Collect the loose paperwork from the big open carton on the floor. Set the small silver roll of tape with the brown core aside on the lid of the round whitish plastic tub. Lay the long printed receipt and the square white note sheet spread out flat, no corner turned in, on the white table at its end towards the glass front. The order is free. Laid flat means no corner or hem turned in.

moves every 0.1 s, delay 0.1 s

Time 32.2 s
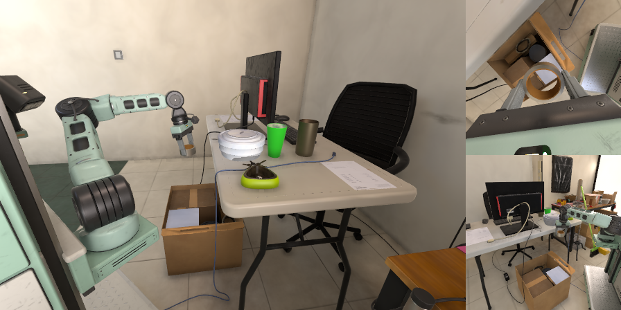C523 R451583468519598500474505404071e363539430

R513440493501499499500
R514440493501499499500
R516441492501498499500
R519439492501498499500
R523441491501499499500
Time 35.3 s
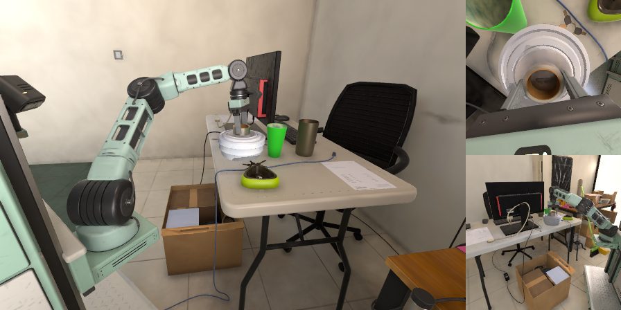C523 R510558456513599495463500407071e423522438

hold
hold
R500499499
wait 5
R498499499
hold
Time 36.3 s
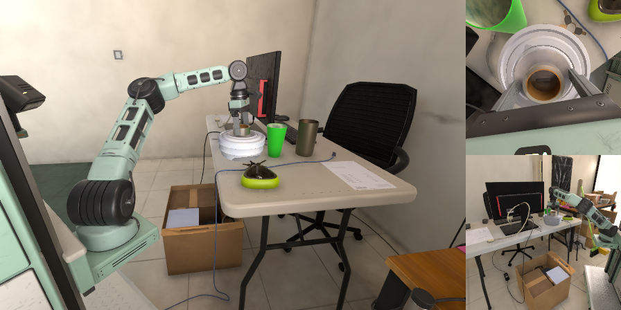C523 R510558456512599494463499407097e423522438

hold
hold
R498486500
R495473501501499499495
R486464506502497498500
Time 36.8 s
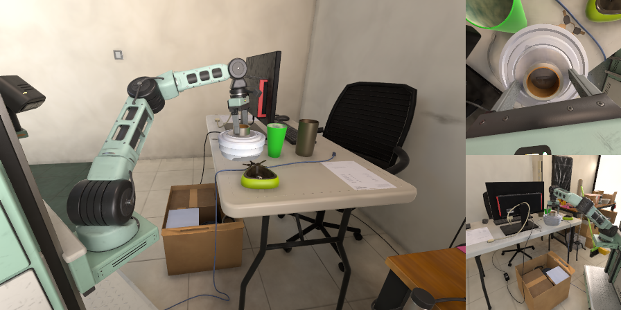C523 R509555456513599494464499407097e423521437

R474464512502496497474
R461476521503494495500
R451493527505491494460
R448515529505490494500
R452530528505490495494
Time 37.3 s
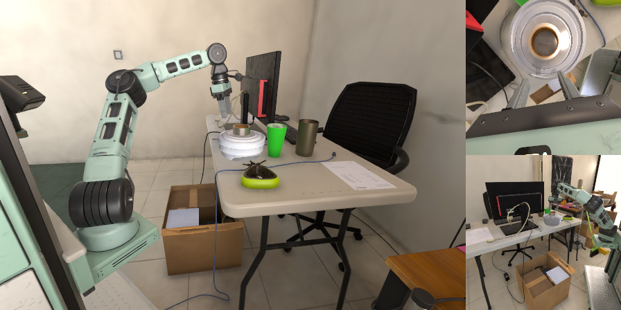C523 R491544466520598503475508404057e408516433

R456541527504490496500
R459545525504490497497
R461549523505490497500
R463550522505490498500
R465552522505489498500
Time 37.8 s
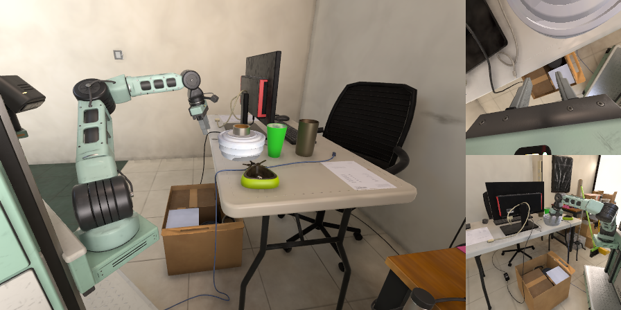C523 R469568479525596515493518402048e381524431

R467553521505489498500
R467555520505489499500e473521497
R469555519505488499500
R470557519506487500500
R473557517506486500500
